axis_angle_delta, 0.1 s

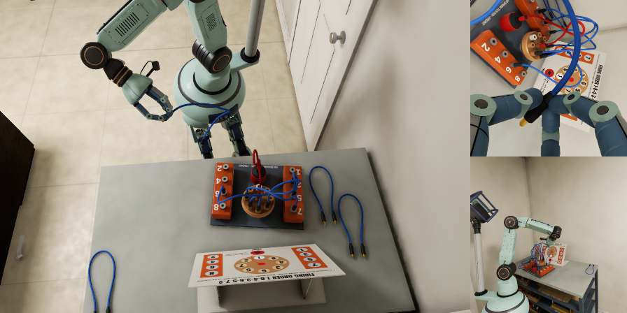R 264 -268 379, 65 49 -58, 75 -32 58, 5, tips 0 -15 144, 4 6 143, -6 6 142. Base. Camera 906 -359 1213, -44 21 -87, 44 90 0

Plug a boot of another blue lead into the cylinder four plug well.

position: -1.5 3.5 0.0; rotation: 0.84 -0.55 0.00 4.6; gripper: 3.8; thumb: 0.0 3.3 -2.4; index: -3.3 -2.4 -4.0; middle: 3.1 -2.1 -3.4
base: 0.0 0.0 0.0
